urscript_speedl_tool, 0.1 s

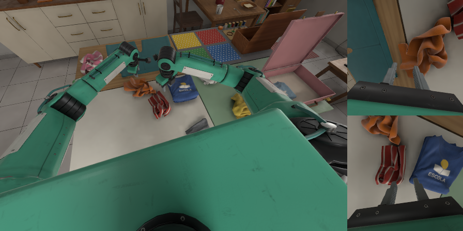R -37 515 458, -5 99 16, 68 -8 73, 41. L -244 555 621, -11 93 36, -14 34 -93, 40. Base. Head -18 62. Camera 1497, 0 89 47, 100 0 0

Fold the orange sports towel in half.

speedl(in_tool([-0.004, 0.003, -0.002, 0.00, 0.00, 0.00]), a=5) # right
rq_move(160) # right
speedl(in_tool([0.005, -0.001, -0.003, 0.00, 0.00, 0.00]), a=5) # left
rq_move(162) # left
set_base([0.017, 0.044, 0.00])
set_head([0.00, 0.00])
